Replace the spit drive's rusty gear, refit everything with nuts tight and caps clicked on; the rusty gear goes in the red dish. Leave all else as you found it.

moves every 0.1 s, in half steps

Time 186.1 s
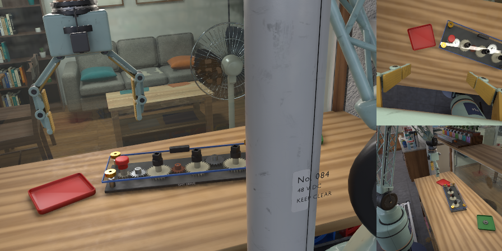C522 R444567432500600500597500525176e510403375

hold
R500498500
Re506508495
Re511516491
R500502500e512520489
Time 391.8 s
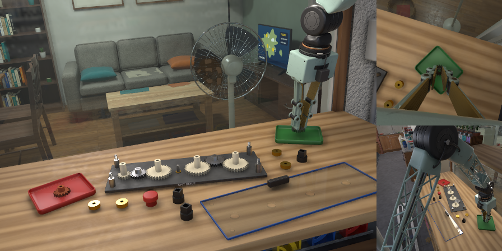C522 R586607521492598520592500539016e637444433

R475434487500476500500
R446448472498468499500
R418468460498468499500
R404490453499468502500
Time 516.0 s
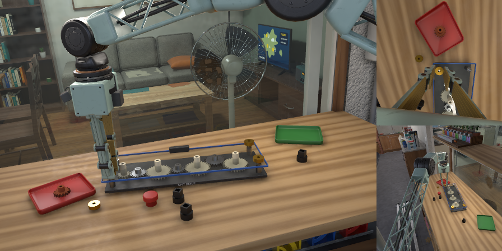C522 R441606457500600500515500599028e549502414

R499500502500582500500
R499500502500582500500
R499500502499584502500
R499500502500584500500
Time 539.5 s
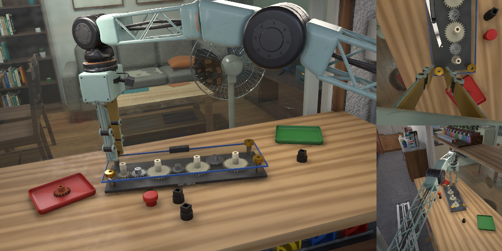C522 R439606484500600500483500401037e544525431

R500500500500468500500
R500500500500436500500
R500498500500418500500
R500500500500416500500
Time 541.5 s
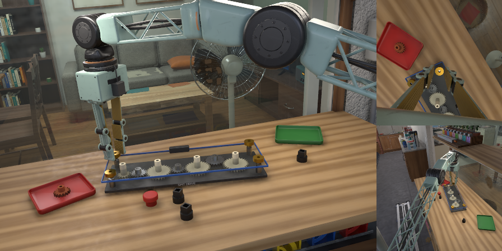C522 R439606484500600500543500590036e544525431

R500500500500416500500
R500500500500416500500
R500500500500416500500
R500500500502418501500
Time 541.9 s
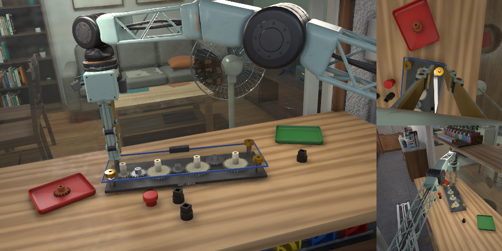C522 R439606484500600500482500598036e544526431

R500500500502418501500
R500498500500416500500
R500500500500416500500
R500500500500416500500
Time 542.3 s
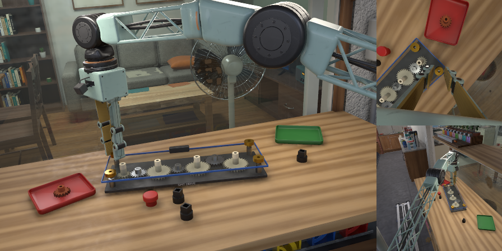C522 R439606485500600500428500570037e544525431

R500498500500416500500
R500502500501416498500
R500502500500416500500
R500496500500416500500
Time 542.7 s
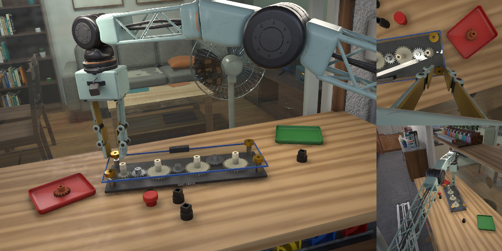C522 R439606484500600500401500515037e544525431

R501500503500418500500
R498500499500418500500
R500500500500420500500
R500500500500444500500
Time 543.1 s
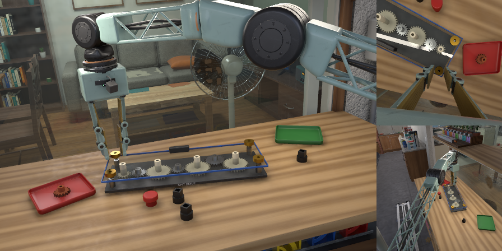C522 R439606484500600500410500456037e544526431

R500500500
R500500500500496500500
R500500500500500500463
hold
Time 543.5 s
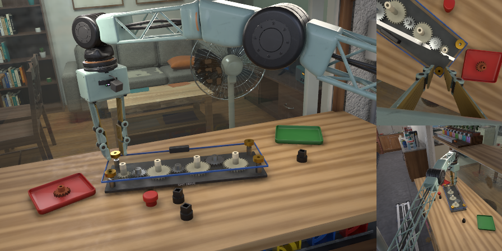C522 R439606484500600500416500447036e544526431

hold
hold
hold
hold
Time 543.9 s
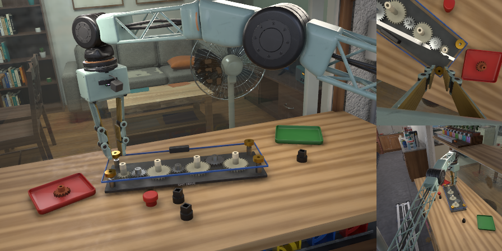C522 R439606485500600500415500447028e544526431

hold
hold
R498500499500534500500
R498500499500570500500
R498500499500584500500
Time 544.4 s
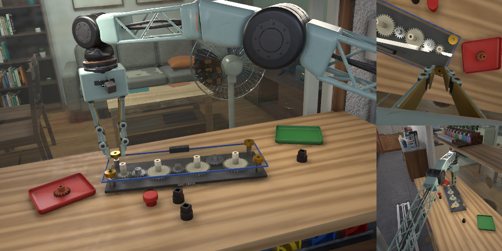C522 R439606485500600500403500476028e544526431

R500500500500584500500
R500500500500584500500
R498500499500586500500
R498500499500584500500
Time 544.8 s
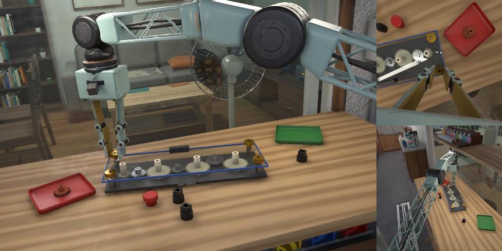C522 R439606485500600500407500538028e544525431

R498500499500584500500
R498500499500584500500
R498500499500584500500
R498500499500582500500
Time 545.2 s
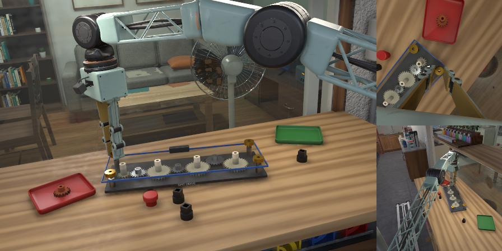C522 R439606485500600500446500584028e544525431

R498500499500582500500
R498500499500584500500
R498500499500584500500
R498500499500584500500
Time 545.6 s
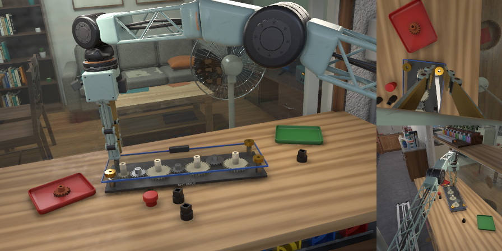C522 R439606484500600500505500600028e544525431

R498500499500584500500
R498500499500584500500
R498500499500584500500
R498500499500584500500
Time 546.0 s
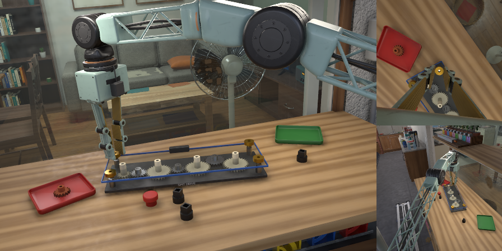C522 R439606484500600500562500578028e544526431

R498500499500584500500
R498500499500584500500
R498500499500584500500
R498500499500584500500
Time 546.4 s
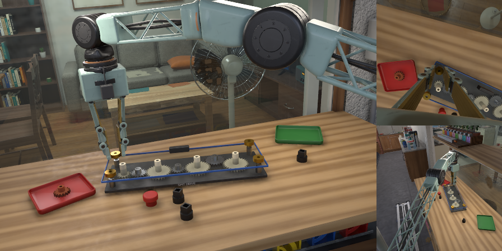C522 R439606484500600500596500527028e544526431

R500500500500582500500
R500500500500582500500
R498500499500584500500
R498500499500584500500
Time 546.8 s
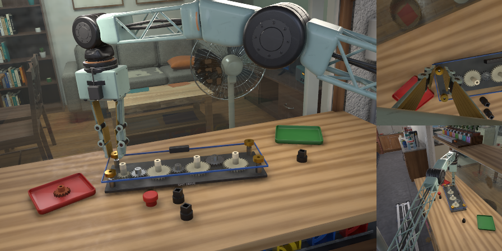C522 R439606484500600500594500467028e544525431

R498500499500584500500
R500500500500584500500
R500500500500584500500
R500500500500584500500
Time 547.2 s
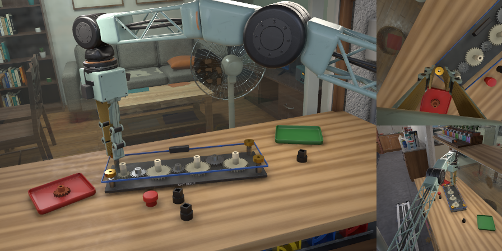C522 R439606484500600500557500418028e544525431

R498500499500584500500
R498500499500584500500
R500500500500582500500
R500500500500580500510
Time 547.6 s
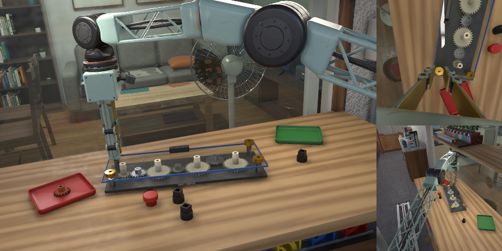C522 R439606485500600500500500400028e544525431

R500500500500552500508
R498500499500520500500
R500500500
R500500500500496500500
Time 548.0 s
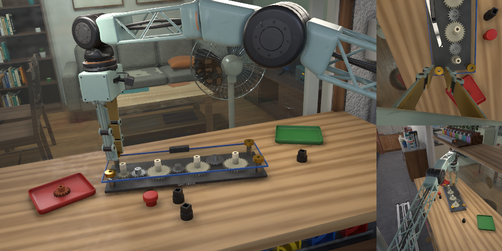C522 R439606484500600500484500401036e544525431

R500500500500468500500
R500500500500436500500
R500500500500420500500
R500500500500416500500
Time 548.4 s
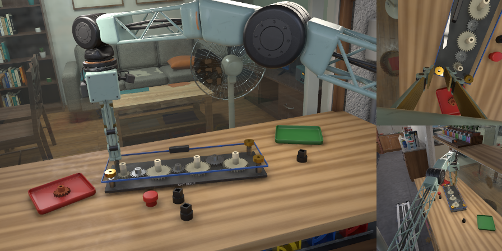C522 R439606484500600500529500404036e544525431

R500500500500416500500
R500500500500416500500
R500500500500416500500
R500500500500416500500
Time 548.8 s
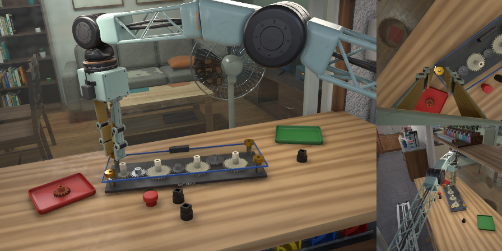C522 R439606484500600500579500439036e544525431

R500500500500416500500
R502500501500416500500
R500500500500418500500
R500500500500418500500
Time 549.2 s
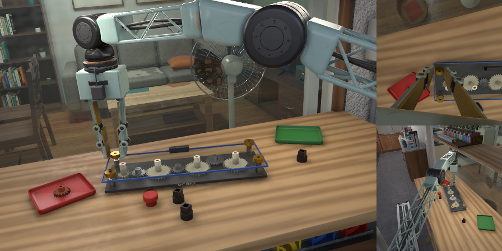C522 R439606484500600500600500496036e544525431

R500500500500416500500
R500500500500416500500
R500500500500418500500
R500500500500418500500
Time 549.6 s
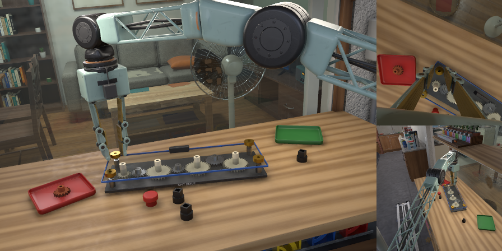C522 R439606484500600500584500555036e544525431

R500500500500416500500
R500500500502416501500
R500500500502416501500
R500500500501416498500
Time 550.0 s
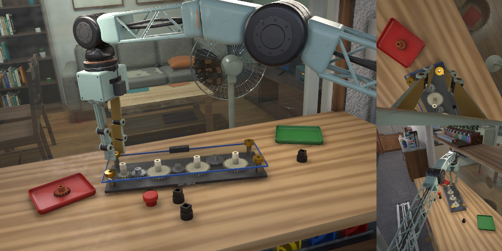C522 R439606484500600500536500593036e545524431

R500500500501416498500
R500500500500418500500
R500498500500418500500
R500502500500416500500
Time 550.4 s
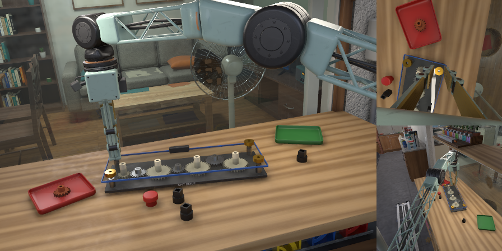C522 R439606485500600500475500597037e544525431

R501502498500416500500
R500496500500416500500
R499500502500416500500
R500502500500416500500
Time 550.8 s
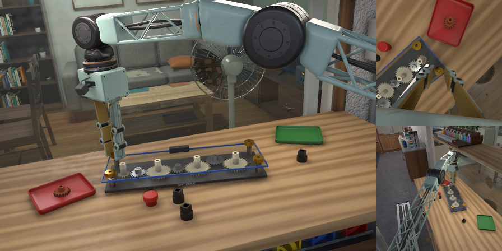C522 R439606484500600500423500564036e544525431

R500498500500418500500
R500500500500418500500
R500502500500416500500
R500500500500416500500
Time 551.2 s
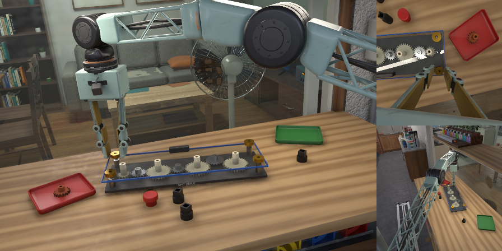C522 R439606484500600500400500507036e544525431

R500500500500436500500
R500500500500468500500
hold
hold
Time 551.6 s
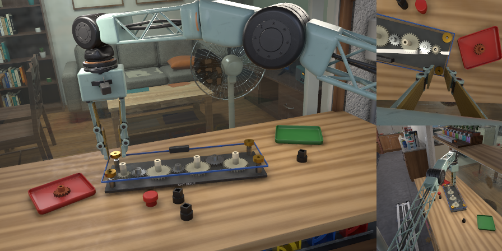C522 R439606485500600500401500485036e544526431

R500500500500502500463
hold
hold
hold
hold
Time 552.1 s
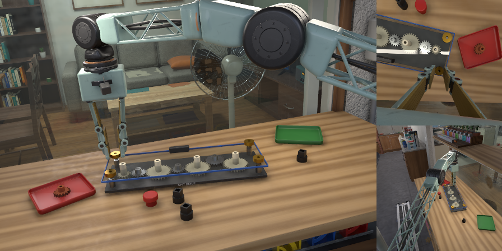C522 R439606485500600500401500486029e544526431

hold
hold
hold
R498500499500534500500
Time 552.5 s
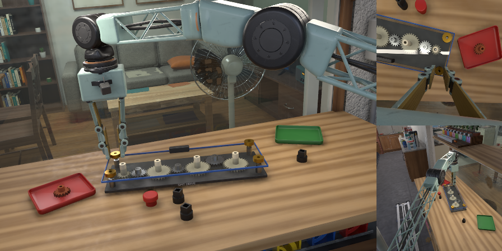C522 R439606485500600500401500488028e544526431

R498500499500568500500
R498500499500584500500
R500500500500584500500
R500500500500586500500
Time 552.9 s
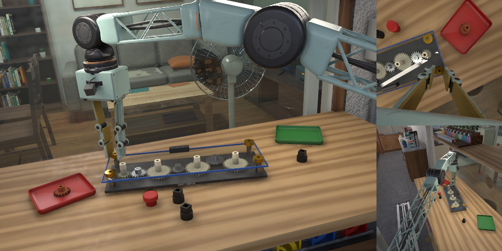C522 R439606485500600500412500547028e544525431

R498500499500584500500
R498500499500584500500
R498500499500584500500
R498500499500584500500
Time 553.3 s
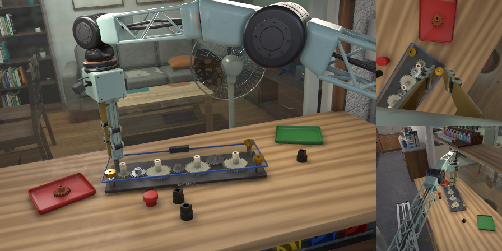C522 R439606485500600500455500589028e544525431

R498500499500584500500
R498500499500584500500
R498500499500584500500
R498500499500584500500
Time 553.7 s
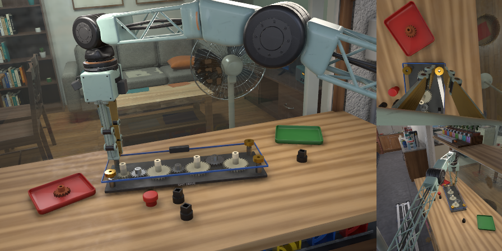C522 R439606485500600500515500599028e544525431

R498500499500586500500
R498500499500584500500
R498500499500584500500
R498500499500584500500
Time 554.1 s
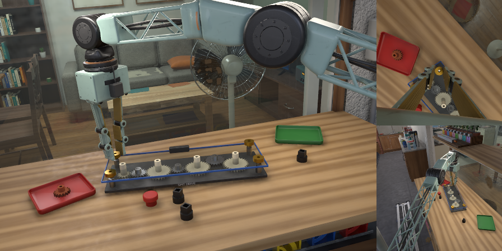C522 R439606484500600500570500571028e544525431

R498500499500584500500
R498500499500584500500
R498500499500586500500
R498500499500584500500
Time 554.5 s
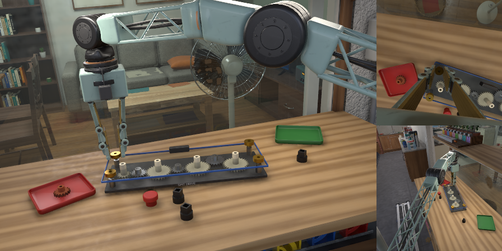C522 R439606484500600500599500517028e544525431

R498500499500584500500
R498500499500584500500
R498500499500584500500
R498500499500584500500
